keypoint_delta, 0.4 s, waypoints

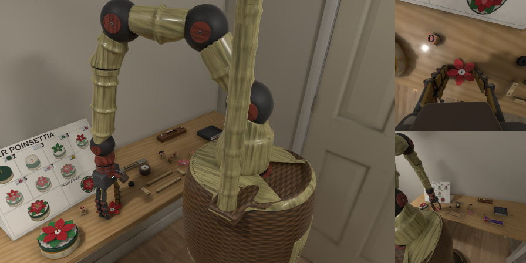R -298 790 836, 0 100 0, 40 0 92, 68. Camera 1612, 2 47 88, 100 -4 0

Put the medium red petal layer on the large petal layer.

R500495500505500509497499491
